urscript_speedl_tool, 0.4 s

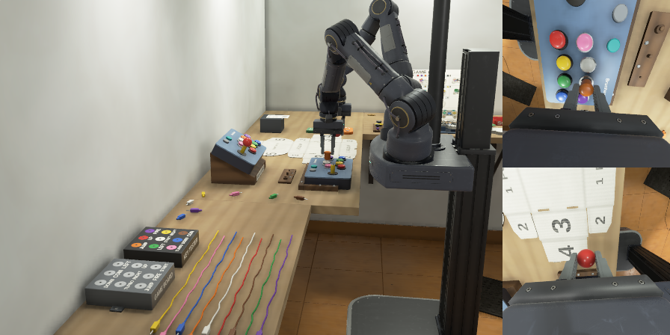R 347 519 2304, 0 100 0, 98 0 -19, 33. L 285 550 2117, 0 100 0, -98 0 20, 26. Base. Camera 640, 0 28 96, 100 2 0

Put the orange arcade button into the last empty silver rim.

speedl(in_tool([0.000, 0.000, 0.000, 0.00, 0.00, 0.00]), a=5) # right
rq_move(255) # right
speedl(in_tool([0.001, 0.002, 0.028, 0.00, 0.00, 0.00]), a=5) # left
rq_move(255) # left
set_base([0.000, 0.000, 0.000])
